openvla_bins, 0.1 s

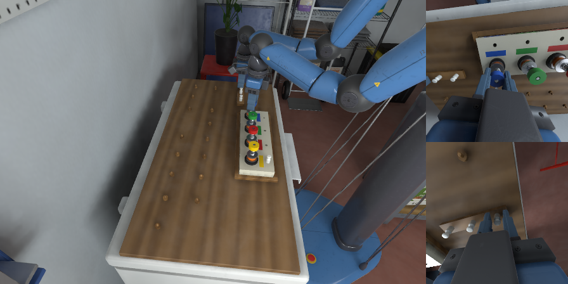R 133 -278 1184, -2 73 69, 21 -67 71, 27. L 149 -144 945, -2 73 69, -36 63 -68, 29. Base. Camera 654, 2 -73 -69

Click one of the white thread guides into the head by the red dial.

128 128 128 128 128 128 0 128 128 128 128 127 127 119 128 128 128
